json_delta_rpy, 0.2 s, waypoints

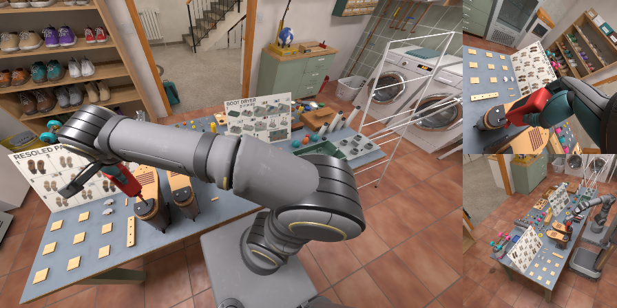R 320 320 400, -1 0 -100, 83 56 -1, 37, tips 16 13 105, 17 62 106, 2 63 106. Base. Head -22 50. Camera 12 132 741, 60 -24 -77, -37 -93 0

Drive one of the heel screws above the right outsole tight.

{"arm": {"position": {"x": -1.2, "y": -0.8, "z": 11.8}, "rotation": {"roll": 0.2, "pitch": -0.2, "yaw": -0.1}, "grip": 0.26, "thumb": {"thumb_x": -0.9, "thumb_y": 28.6, "thumb_z": -8.1}, "index": {"index_x": 0.1, "index_y": -15.5, "index_z": -4.2}, "middle": {"middle_x": 1.2, "middle_y": -10.9, "middle_z": -3.1}}, "base": {"forward": 0.2, "left": -0.6, "turn_left": 0.0}, "head": {"pan": 0.0, "tilt": -0.1}}
